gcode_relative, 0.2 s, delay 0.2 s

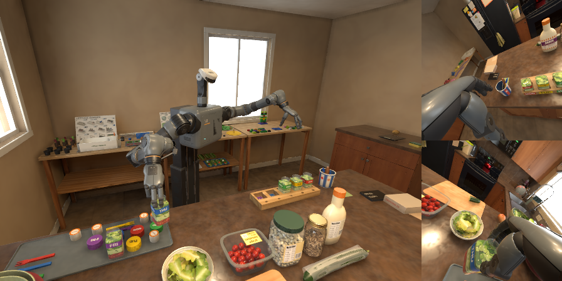R 313 -608 237, 1 1 -100, 71 -70 0, 41, tips 16 15 124, 26 72 125, 6 72 125, -13 42 57. L 513 382 359, 1 -1 -100, -100 0 -1, 96, tips 17 13 122, 29 -106 123, 6 -107 125, -18 -107 121. Base. Camera 856 -1037 701, -55 77 -32, 81 58 1

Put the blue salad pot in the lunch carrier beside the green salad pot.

T1 G91 G1 X42.8 Y42.5 Z0.1 A-0.1 B-0.4 C7.2 S26.1
